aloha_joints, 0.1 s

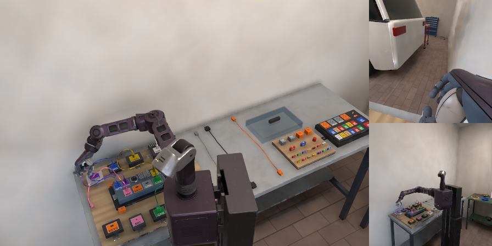R joints 75 80 -83 84 130 -52 -14, 483 -342 170, -12 54 -83, 97 23 0, 8, tips 14 24 90, 15 54 92, 5 37 62, -8 34 55, -18 33 50. Torso joints 692. Base. Camera 61 678 1311, -2 -76 -65, -100 8 -6
[1.315, 1.389, -1.445, 1.473, 2.262, -0.908, -0.246, 0.10, 0.014, 0.024, 0.090, 0.015, 0.054, 0.092, 0.005, 0.037, 0.062, -0.008, 0.034, 0.055, -0.018, 0.033, 0.050, 0.692, 0.000, 0.000, 0.000]

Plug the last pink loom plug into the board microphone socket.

[1.301, 1.374, -1.444, 1.452, 2.277, -0.914, -0.279, 0.11, 0.014, 0.024, 0.090, 0.014, 0.054, 0.091, 0.005, 0.037, 0.062, -0.008, 0.034, 0.055, -0.018, 0.033, 0.049, 0.692, 0.000, 0.000, 0.000]
